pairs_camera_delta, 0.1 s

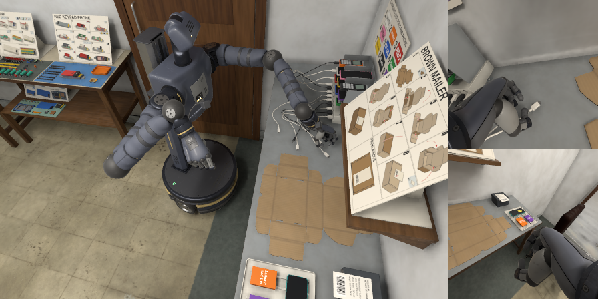R -44 45 958, 38 50 78, 30 73 -62, 13, tips 17 28 106, 17 67 108, 6 43 74, -10 40 66, -22 39 60. L 468 -12 1254, 14 84 52, -97 21 -9, 9, tips 17 -30 106, 18 -64 108, 6 -43 74, -10 -40 66, -22 -39 59. Base. Camera 1804, -6 -63 -77

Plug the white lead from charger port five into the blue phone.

R: position x=+0 y=-1 z=+0 grip=+1 thumb thumb_x=+0 thumb_y=-1 thumb_z=+0 index index_x=+0 index_y=+1 index_z=-1 middle middle_x=+0 middle_y=+0 middle_z=+0 ring ring_x=+0 ring_y=+0 ring_z=+0 little little_x=+0 little_y=+0 little_z=+0 | L: position x=+0 y=+2 z=+1 rotation rx=-0.1 ry=-0.8 rz=-1.0 grip=+1 thumb thumb_x=+0 thumb_y=+0 thumb_z=+0 index index_x=+0 index_y=+0 index_z=+0 middle middle_x=+0 middle_y=+0 middle_z=+0 ring ring_x=+0 ring_y=+0 ring_z=+0 little little_x=+0 little_y=+0 little_z=+0 | base forward=+0 left=+0 turn_left=+0.0
